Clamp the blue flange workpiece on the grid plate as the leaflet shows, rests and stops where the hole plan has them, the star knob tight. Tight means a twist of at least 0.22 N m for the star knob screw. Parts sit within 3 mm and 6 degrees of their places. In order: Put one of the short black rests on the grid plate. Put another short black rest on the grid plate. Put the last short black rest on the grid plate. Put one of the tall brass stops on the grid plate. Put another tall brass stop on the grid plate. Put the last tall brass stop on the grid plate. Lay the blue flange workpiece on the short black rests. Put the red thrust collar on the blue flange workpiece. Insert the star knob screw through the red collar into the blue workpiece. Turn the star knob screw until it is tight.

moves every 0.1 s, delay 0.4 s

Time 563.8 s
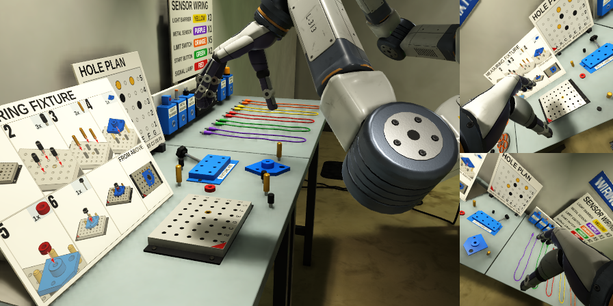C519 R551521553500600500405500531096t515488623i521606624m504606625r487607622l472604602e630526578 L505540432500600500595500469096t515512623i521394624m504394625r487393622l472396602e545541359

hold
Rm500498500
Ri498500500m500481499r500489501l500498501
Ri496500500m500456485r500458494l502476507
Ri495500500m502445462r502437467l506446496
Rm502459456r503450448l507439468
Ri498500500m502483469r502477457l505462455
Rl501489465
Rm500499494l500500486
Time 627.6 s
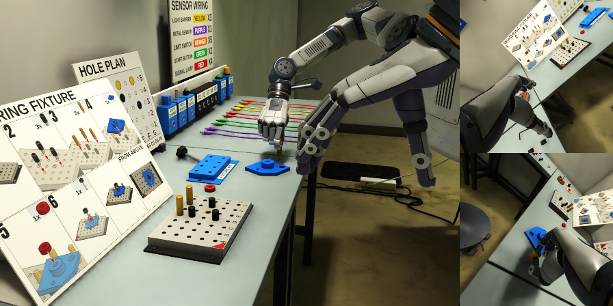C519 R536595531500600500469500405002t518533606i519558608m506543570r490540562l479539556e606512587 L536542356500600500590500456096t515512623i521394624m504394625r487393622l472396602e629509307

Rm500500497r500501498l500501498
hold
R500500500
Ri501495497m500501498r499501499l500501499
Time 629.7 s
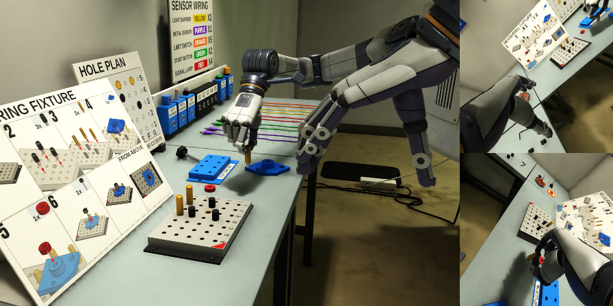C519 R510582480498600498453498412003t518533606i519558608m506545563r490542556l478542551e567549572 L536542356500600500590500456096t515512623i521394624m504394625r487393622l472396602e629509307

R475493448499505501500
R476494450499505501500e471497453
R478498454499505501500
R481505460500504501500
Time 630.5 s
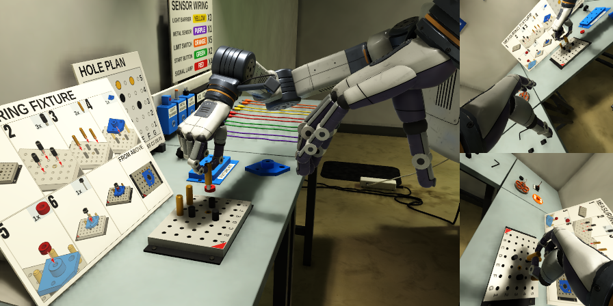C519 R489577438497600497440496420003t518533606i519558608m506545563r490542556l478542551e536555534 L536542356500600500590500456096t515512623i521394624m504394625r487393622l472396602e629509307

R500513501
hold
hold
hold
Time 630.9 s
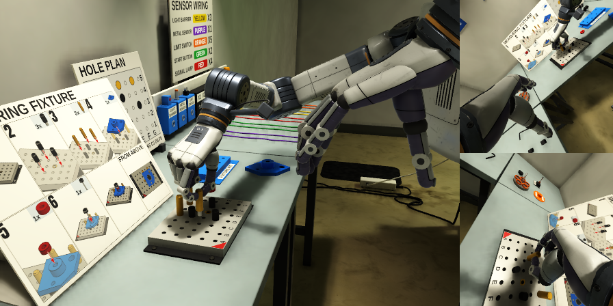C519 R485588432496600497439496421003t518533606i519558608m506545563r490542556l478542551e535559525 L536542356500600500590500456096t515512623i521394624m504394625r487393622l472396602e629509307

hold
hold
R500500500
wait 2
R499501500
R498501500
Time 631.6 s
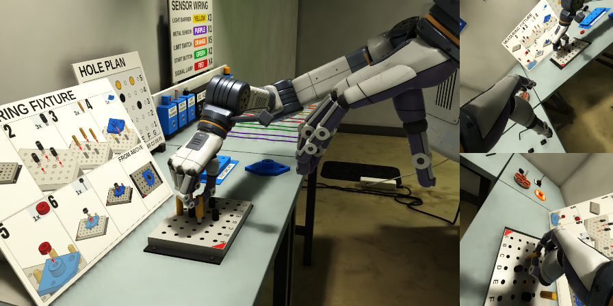C519 R485590432496600497439495421003t518533606i519558608m506545563r490542556l478542551e536561526 L536542356500600500590500456096t515512623i521394624m504394625r487393622l472396602e629509307

R499502500
R500502500
R500503500
R500504500
R500505500
R500506500
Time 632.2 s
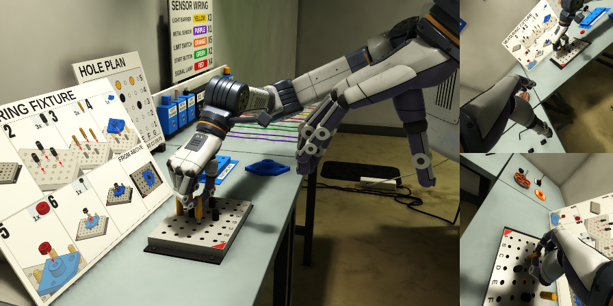C519 R485591432496600497439495421003t518533606i519558608m506545563r490542556l478542551e536561526 L536542356500600500590500456096t515512623i521394624m504394625r487393622l472396602e629509307

R500505500
R500505500
hold
R500501500
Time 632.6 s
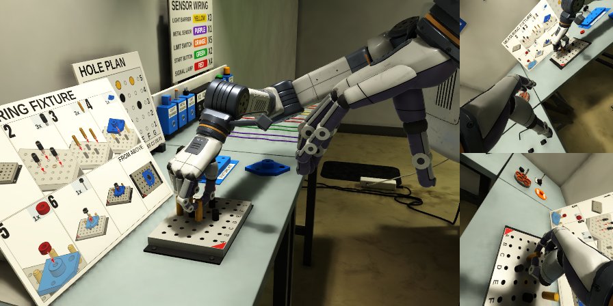C519 R485592432496600497439495421003t518533606i519558608m506545563r490542556l478542551e536562526 L536542356500600500590500456096t515512623i521394624m504394625r487393622l472396602e629509307

hold
hold
hold
Rt500502499i500497499
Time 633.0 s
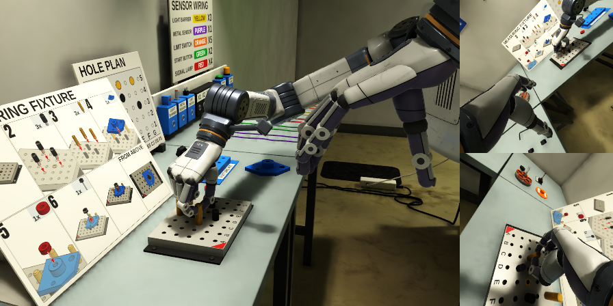C519 R485594432496600497439495421003t518533606i519558608m506545563r490542556l478542551e537563526 L536542356500600500590500456096t515512623i521394624m504394625r487393622l472396602e629509307

Rt501500500i500499500
Rt500498500i500502500
Rt500495500i500504499
Rt499490500i499512499m500499503r500499502l500499501
Rt497483501i498519499m500499507r500497503l501498505
Rt497488501i498515500m500498507r500499506l500499503
Rt499494500i498507500m500499507r500499504l501499505
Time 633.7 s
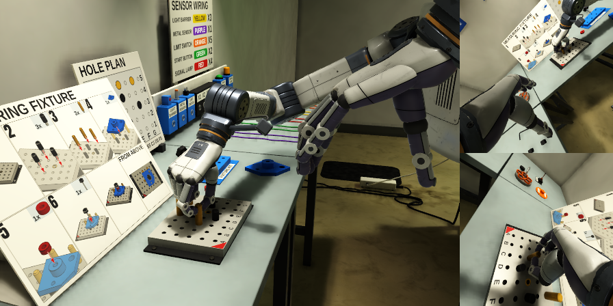C519 R485594432496600497439495421004t518533607i519559608m506545563r490542556l478542551e537563526 L536542356500600500590500456096t515512623i521394624m504394625r487393622l472396602e629509307

Ri499501500r500500503l500499504
Rm500500503r500500502
R500498500r500500502l500499502
R500495500r500500502
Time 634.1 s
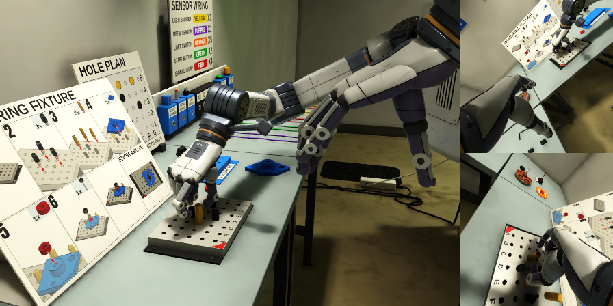C519 R485594432496600497439495421028t516517607i517576607m506544569r490540560l478540554e537563526 L536542356500600500590500456096t515512623i521394624m504394625r487393622l472396602e629509307

R501487502r500500502l501500501
R503478506500501499500r500500502
R508478517
R515488531500502499500
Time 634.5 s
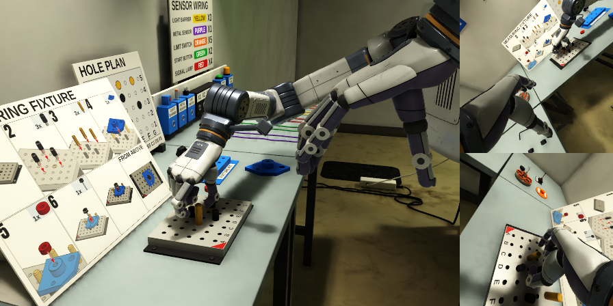C519 R485594432496600497439495421029t516516607i516577607m506543573r490540563l478539558e537563526 L536542356500600500590500456096t515512623i521394624m504394625r487393622l472396602e629509307

R521498543501503500500
R524504549501503499500
R525506552501503499500e529496550
R525507553500503499500e533493550
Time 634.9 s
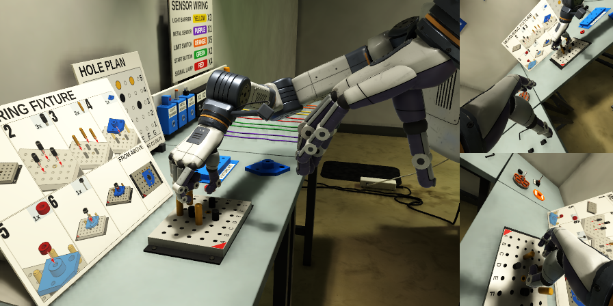C519 R487587435497600497438496422029t516516607i516577607m506543574r490540566l479539559e536560529 L536542356500600500590500456096t515512623i521394624m504394625r487393622l472396602e629509307

R525507552500503499500e537490549
R526508553501503498500
R526507552501503498500
R525507552501503499500
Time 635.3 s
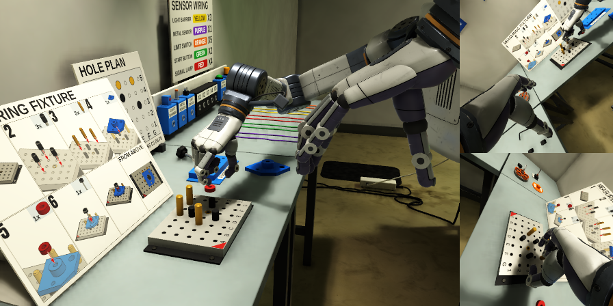C519 R496587455497600498434497425029t516516607i516577607m506543574r490540566l479539559e546560547 L536542356500600501590501456096t515512623i521394624m504394625r487393622l472396602e629509307

R525507552501503499500
R525507552500503499500
R525507552500503499500
R525507552501503499500
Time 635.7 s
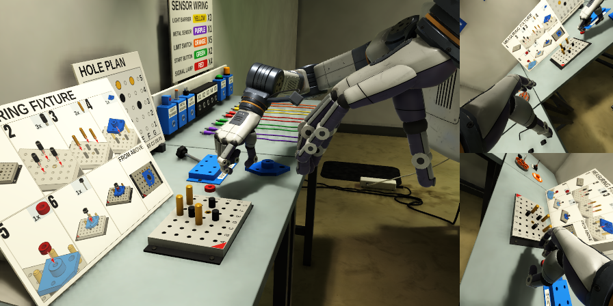C519 R507590476498600499431498428029t516516607i516577607m506543574r490540566l479539559e563555567 L536542356500600501590501456096t515512623i521394624m504394625r487393622l472396602e629508307

R522506544501503499500
R516505533
R509503519500501499500
R503501508
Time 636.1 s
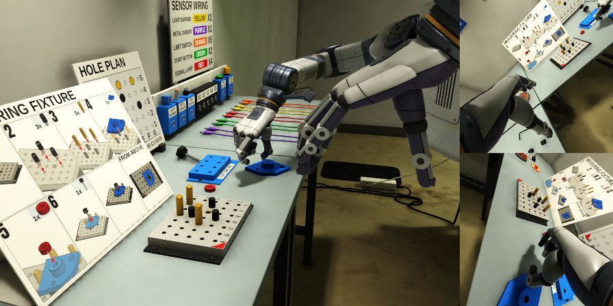C519 R518593498499600499428499431029t516516607i516577607m506543574r490540566l479539559e585540582 L536542356500600501590501456096t515512623i521394624m504394625r487393622l472396602e629508307

hold
hold
hold
hold
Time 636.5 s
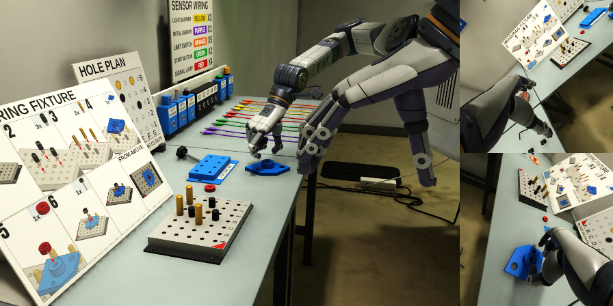C519 R526595513499600500426500433029t516516607i516577607m506543574r490540566l479539559e598524587 L536542356500600500590501456096t515512623i521394624m504394625r487393622l472396602e629509307

R500505500
R500511500
R500516500
R500516500
R500512501
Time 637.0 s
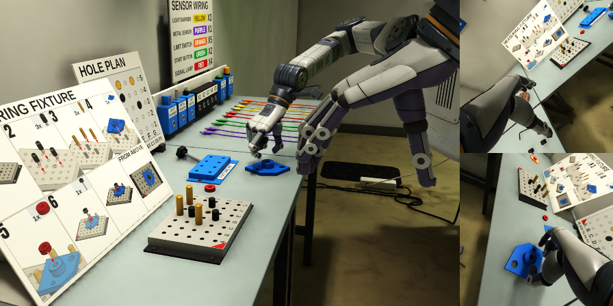C519 R526595513500600500426500433029t516516607i516577607m506543574r490540566l479539559e598524587 L536542356500600500590500456096t515512623i521394624m504394625r487393622l472396602e629509307

R500508501
hold
R500501499
hold
